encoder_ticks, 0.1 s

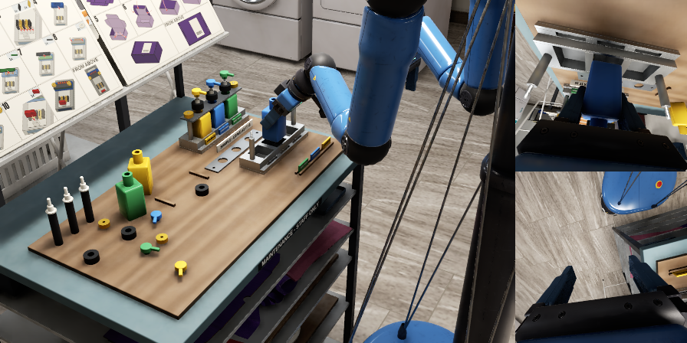R joints 28 -12 127 0 -115 -28, 312 -340 122, 0 0 -100, 0 100 0, 94. L joints -39 8 95 -27 -75 46, 530 -27 110, 62 6 -78, -10 100 0, 54. Torso joints 804. Base. Camera -419 1220 941, 53 -66 -54, -79 -61 -3
2368,1908,3494,2048,742,1728,94,1601,2137,3124,1739,1196,2566,54,804,0,0,2048

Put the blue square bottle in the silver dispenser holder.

2369,1907,3495,2048,742,1727,94,1602,2136,3122,1744,1199,2567,46,804,0,0,2048
